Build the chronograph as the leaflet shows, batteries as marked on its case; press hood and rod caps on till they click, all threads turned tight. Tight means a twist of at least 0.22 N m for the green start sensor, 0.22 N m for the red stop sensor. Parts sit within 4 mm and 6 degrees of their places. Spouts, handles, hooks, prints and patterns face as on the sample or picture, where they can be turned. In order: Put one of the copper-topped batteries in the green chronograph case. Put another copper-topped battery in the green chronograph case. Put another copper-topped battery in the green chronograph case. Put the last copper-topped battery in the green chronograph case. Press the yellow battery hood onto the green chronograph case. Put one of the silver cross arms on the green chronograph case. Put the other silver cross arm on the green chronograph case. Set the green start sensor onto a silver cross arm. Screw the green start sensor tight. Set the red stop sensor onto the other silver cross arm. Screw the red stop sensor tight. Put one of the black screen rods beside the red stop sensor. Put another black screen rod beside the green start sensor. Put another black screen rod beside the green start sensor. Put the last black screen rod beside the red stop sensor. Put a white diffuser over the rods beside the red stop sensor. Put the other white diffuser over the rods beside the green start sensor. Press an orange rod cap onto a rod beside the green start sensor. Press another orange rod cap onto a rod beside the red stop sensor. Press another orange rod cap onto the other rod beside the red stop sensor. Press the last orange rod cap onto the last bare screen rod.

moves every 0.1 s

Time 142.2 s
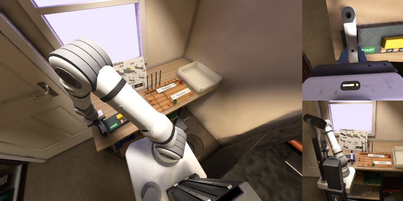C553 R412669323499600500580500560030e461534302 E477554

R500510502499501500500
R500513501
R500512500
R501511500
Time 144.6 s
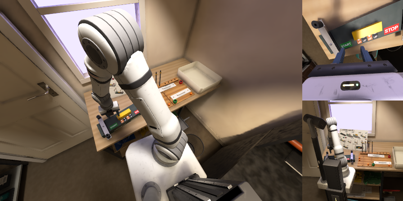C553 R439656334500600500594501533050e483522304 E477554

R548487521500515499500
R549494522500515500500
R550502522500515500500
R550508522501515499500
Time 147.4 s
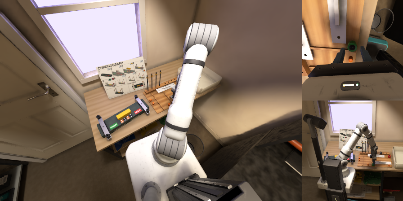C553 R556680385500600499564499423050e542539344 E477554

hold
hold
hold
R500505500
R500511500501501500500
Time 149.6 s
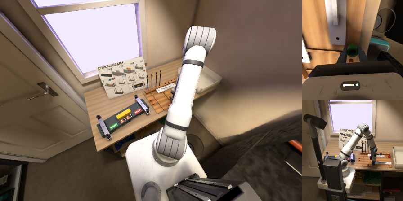C553 R556685385500600500564500423033e543542347 E477554

R491473496500492500500
R485480494500487500500
R481489491500483500500
R480494491500481500500
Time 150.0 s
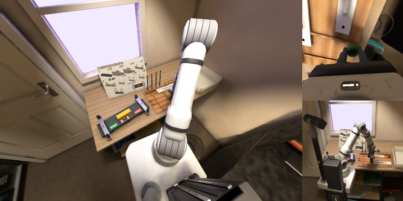C553 R549676382500600501579500438033e538535341 E477554

R479495491499481500500
R479495490499481500500
R479495490500481501500
R479495490500481501500
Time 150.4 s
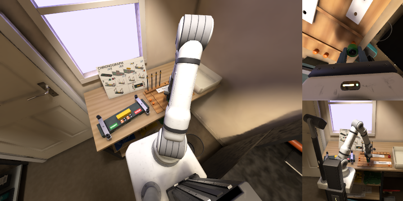C553 R540674378500600500593500463033e533532339 E477554

R479495491500481500500
R479495491500481500500
R479495491500481500500
R479495490500481500500
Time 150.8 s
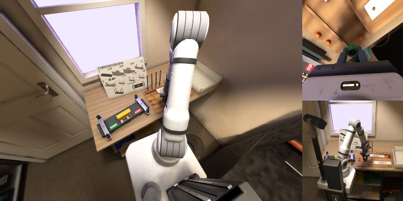C553 R531672374500600500600500491033e527529336 E477554

R479495490500481501500
R479495490500481501500
R479494491500481500500
R479494491500481500500
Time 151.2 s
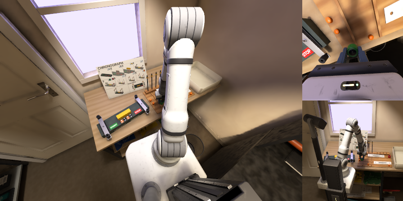C553 R522670370500600500598500520033e522527332 E477554

R479495491500481500500
R479495490500481500500
R479495490500481500500
R479495491500481500500
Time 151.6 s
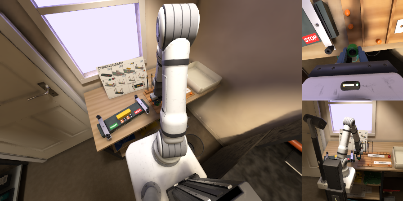C553 R512668366500600501588499547033e516525328 E477554

R479495491499481501500
R479495490499481501500
R479495490500481500500
R479494491500481500500
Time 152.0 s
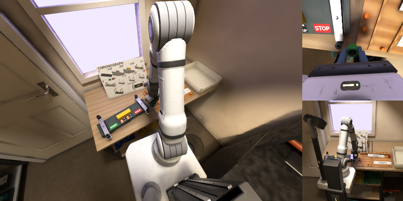C553 R504666363500600500573500568033e511523324 E477554

R479494491500481500500
R480495490500481500500
R479495490500481501500
R479495491500481501500
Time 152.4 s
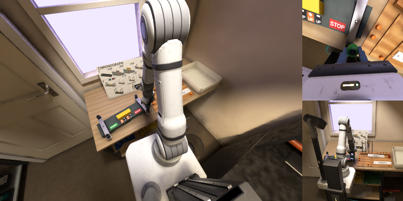C553 R494663358500600500548500588033e507521320 E477554

R479495491500482500500
R479496490500482500500
R479496490500481500500
R479496491500481500500
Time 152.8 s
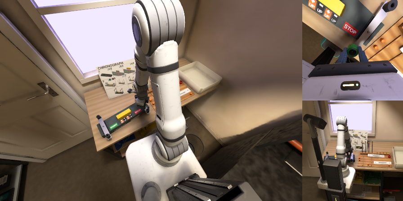C553 R485662354500600500521500598033e503520316 E477554

R479497491500481500500
R479498490500481501500
R479499490500481501500
R479500491500481500500
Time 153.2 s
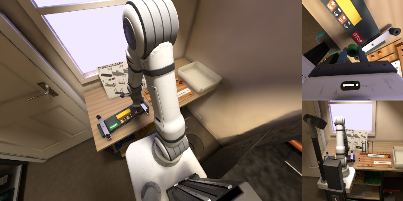C553 R476661350500600501493499600033e499520313 E477554

R478500491499481500500
R478500490499481500500
R479500490500481500500
R479499490500481501500
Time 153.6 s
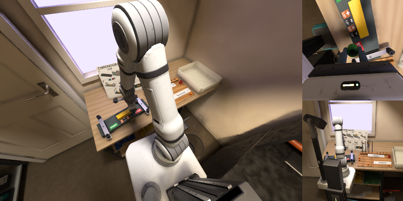C553 R466661346500600500465500594033e494521312 E477554

R478499491500481501500
R479500491500481500500
R479500490500481500500
R479500490500481500500
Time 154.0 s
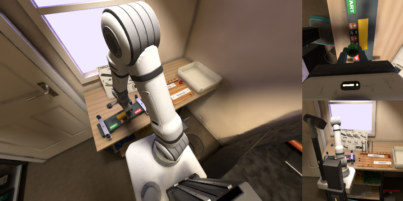C553 R457661342500600500439500580033e490521310 E477554

R479500490500481500500
R478500490500481500500
R478499491500481501500
R479499491500481501500
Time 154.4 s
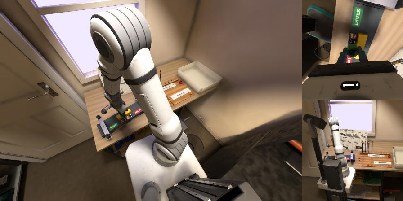C553 R448661338500600501419499559033e485522308 E477554

R479500490500481500500
R478500490500481500500
R479500490500481500500
R479499491500481500500
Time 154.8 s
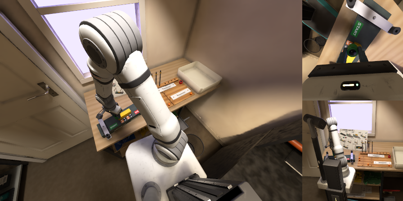C553 R438661334500600501406500534033e480524306 E477554

R479500491499481500500
R478500490499481500500
R479500490500481501500
R479499490500481501500
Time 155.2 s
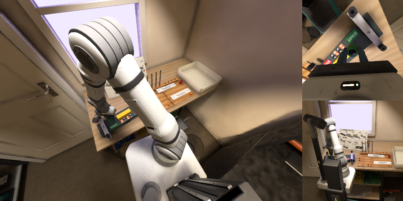C553 R430661330500600500400500509033e476526304 E477554

R479500490500482500500
R478500491500482500500
R478500491500481500500
R479500490500481500500
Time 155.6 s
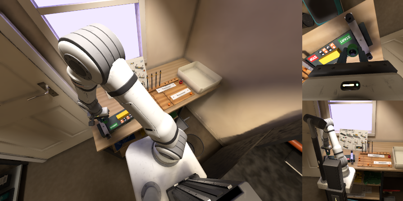C553 R419661326500600500403500477033e470528302 E477554

R480501490500481501500
R482504492500484501500
R486508494500488500500
R491511497500493500500
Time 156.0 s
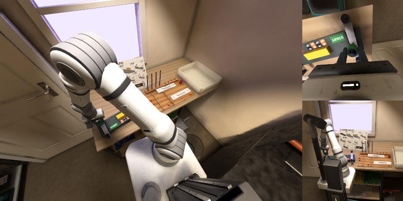C553 R413663323500600500409500458033e465531301 E477554

R497511498500497500500
R500507500
R500503500
hold
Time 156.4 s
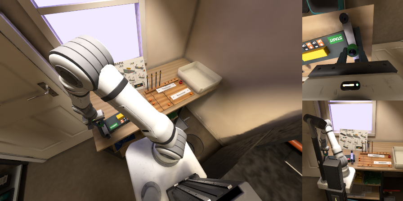C553 R412667323500600500410500456033e463533301 E477554

hold
R501500500
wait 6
R500506500
R500513501
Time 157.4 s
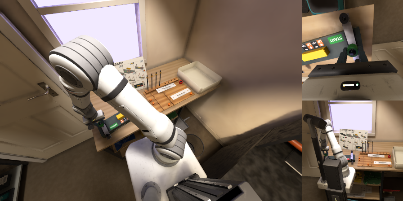C553 R412667323500600500410500456033e462533302 E477554

R500516501
R500513500
R501511500
R500508500
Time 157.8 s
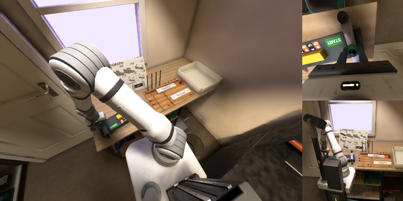C553 R412674323500600500410500456033e459537303 E477554

R500505500
hold
hold
R501502500499504500500
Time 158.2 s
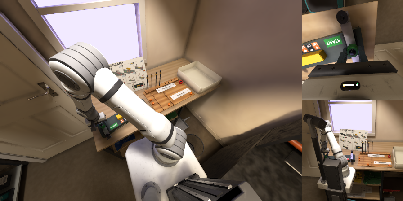C553 R412674323500600501410500456033e458537303 E477554

R501502500499522500500
R501502500499542500500
R501502500499553500500
R501502500500555500500
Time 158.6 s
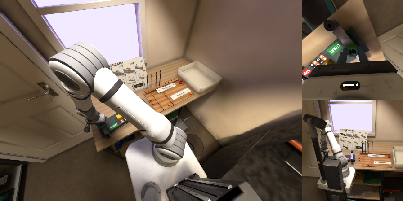C553 R412674323500600500400500506033e458537303 E477554

R501502500500555500500
R501502500499555500500
R501502500500555500500
R501502500500555500500
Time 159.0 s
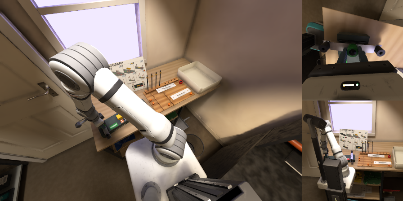C553 R412674323500600500428500569033e458537304 E477554

R501502500500555500500
R501502500500555500500
R501502500500555500500
R501501500500555500500
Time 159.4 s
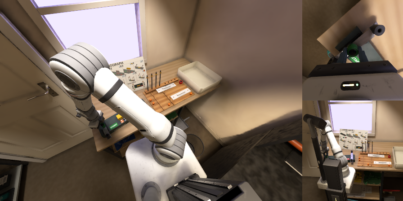C553 R412674323500600500510500599033e458537304 E477554

R501501500500556500500
R501501500500556500500
R501501500500555500500
R501501500500555500500
